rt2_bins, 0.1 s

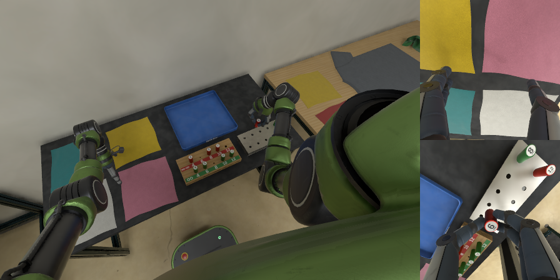R 503 -491 152, 0 -1 -100, -78 -62 1, 12, tips 0 -16 144, 12 14 146, -12 13 146. L 600 220 85, 0 0 -100, -100 0 0, 126, tips 0 75 145, 12 -74 147, -12 -74 147. Base. Camera 96 -30 945, 45 -22 -86, -43 -90 0

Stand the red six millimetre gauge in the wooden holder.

0 128 144 128 128 129 128 255 128 128 128 128 128 128 128 128 128 128 128 128 128 128 128 0 128 128 128 128 128 128 128 128 128 128 128 128
